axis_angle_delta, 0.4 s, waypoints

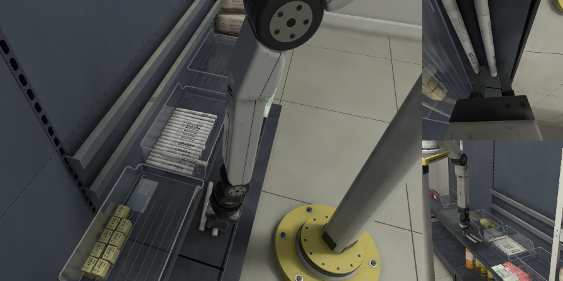R 396 -99 22, 15 -5 -99, -78 60 -15, 24. Camera 574 198 719, -31 -58 -75, -89 46 1

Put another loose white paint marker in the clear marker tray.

position: 0.0 0.0 -0.5
